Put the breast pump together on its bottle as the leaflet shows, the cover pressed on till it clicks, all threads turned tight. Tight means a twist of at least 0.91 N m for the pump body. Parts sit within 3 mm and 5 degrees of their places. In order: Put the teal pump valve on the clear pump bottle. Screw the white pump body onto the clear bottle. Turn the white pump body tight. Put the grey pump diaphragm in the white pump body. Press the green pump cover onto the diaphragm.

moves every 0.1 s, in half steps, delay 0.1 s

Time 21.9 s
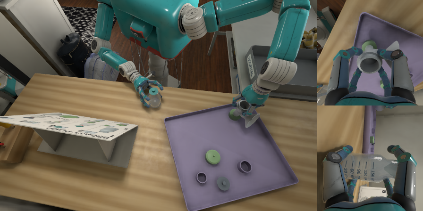C561 R487653345565515426453431445101t500442623i557500623m500557623r442500623e406651438 L585642325500600500598500478051t500531624i532500623m500467624r468500624e606565391

Lt500477491i471500487m500532486r530500486
Lt500466481i458500471m500544471r544500470
Lt500467480i456500467m500546466r544500468
Rt500506500i496500500m500495500r504500500 L496484503
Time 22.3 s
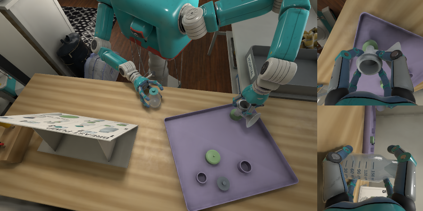C561 R487653345565515426453431445101t500442623i557500623m500557623r442500623e406651438 L585642325500600500598500478043t500526622i528500622m500470623r473500622e606565391

R499500502 L489462504t500471482
R499500502i496500500m500495500r504500500 L470448507500502500500m500547465r541500470
R502502501i495500500m500495500r504500500 L445448512
Ri495500500m500495500r504500500 L425454516499506502500e500500496
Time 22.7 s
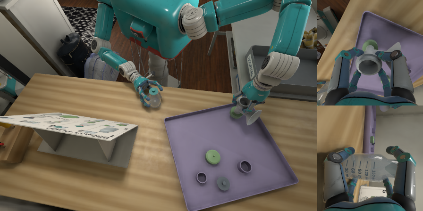C561 R487654345565515426453431445092t500448623i554500623m500553623r446500623e406652438 L582635326500600500597500477041t500525621i527500622m500470622r474500621e606564393

R500500500t500501500i495500500m500495500r504500500 L412460519496510503500e501504489
R499500502t500502500i495500500m500495500r504500500 L407462520496512503500e499504479
R499502502t500503500i495500500m500495500r505500500 L407464520496512503500e496504471
Rt500498500i495500500m500495500r499500500 L405464520496512503500i457499468m501546465r541499470e493504461
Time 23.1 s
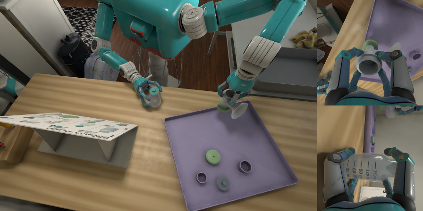C561 R487654345565515426453431445087t500448623i549500623m500548623r449500623e406652438 L567627329499600498596500473041t500525621i527500622m500470622r474500621e605564390

Ri495500500m500495500r499500500 L405464520496510503500i457499468m501546465r541499470e491504451
Rt500507499i490500499m500490499r511500499 L404464521496512504500i457499468m501546465r541498470e487506442
Rt500525497i468500492m500468492r534500493 L404464521496512504500i457498468m501546465r541498471e480508432
Rt500538490i452500479m500452479r551500481 L407464520496512503500i457498468m501546465r541498471e471510420
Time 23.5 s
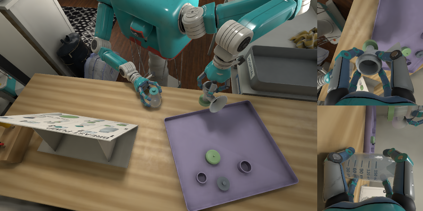C561 R487654345565515426453431445083t500448623i546500623m500545623r450500623e406651439 L543619334497600494593501463041t500525621i527500622m500470622r474500621e603565380

Rt500540487i448500473m500448473r554500476 L405464520496512503500i457498468m501546465r541498471e460514410
L405464520496512503500i457498468m501546465r541498471
Rt500538488i449500474 L407466520496510503500i457498468m501546465r541498471
L405468520496512503500i457498468m501546465r541498471
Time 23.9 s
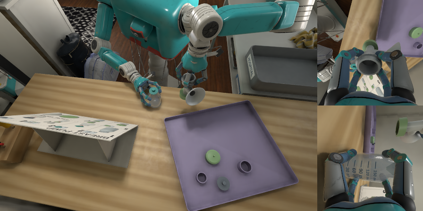C561 R487654345565515426454431445077t500453623i543500623m500543623r453500623e406652438 L522612338495600492589501455041t500525621i527500622m500470622r474500621e595568361

L403474519496512503500t500471483i457498468m501546465r541497471
L402480520496512503500i457498468m501546465r541497471e398510418
L402488520495512502500i457497468m501547465r541497471
L414494520495510502500i457497467m502547464r541497471
